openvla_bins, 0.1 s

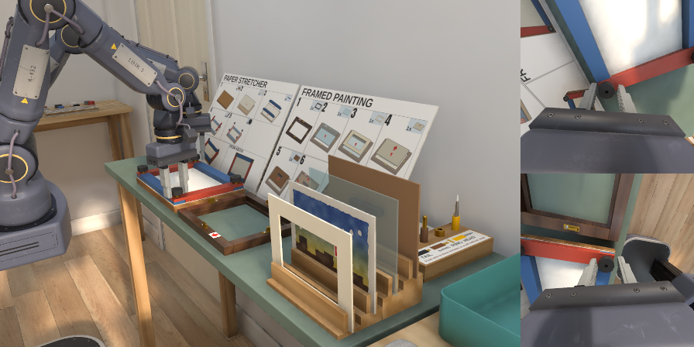R -200 39 1178, 5 95 30, -69 25 -68, 38. L -194 -52 1463, 5 95 31, -100 7 -5, 38. Base. Camera 440, -5 -95 -31

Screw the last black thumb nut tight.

128 128 128 126 88 115 87 127 128 128 126 89 115 87 128 128 128
